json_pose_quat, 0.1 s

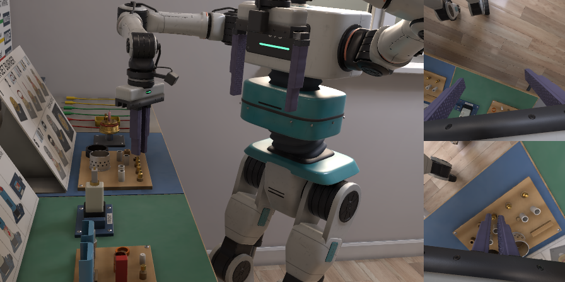R 464 -140 911, 0 0 -100, 97 24 0, 14. L 439 221 1125, 0 0 -100, 0 100 0, 128. Base. Camera 1123 789 1323, -67 -68 -32, -73 68 8
{"right": {"position": [0.464, -0.140, 0.911], "rotation": [0.001, 0.615, 0.788, -0.002], "gripper": 0.014}, "left": {"position": [0.439, 0.221, 1.125], "rotation": [0.000, 0.001, -1.000, 0.000], "gripper": 0.128}, "base": [0.000, 0.000, 0.000]}

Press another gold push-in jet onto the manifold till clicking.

{"right": {"position": [0.464, -0.141, 0.911], "rotation": [0.001, 0.615, 0.789, -0.001]}}
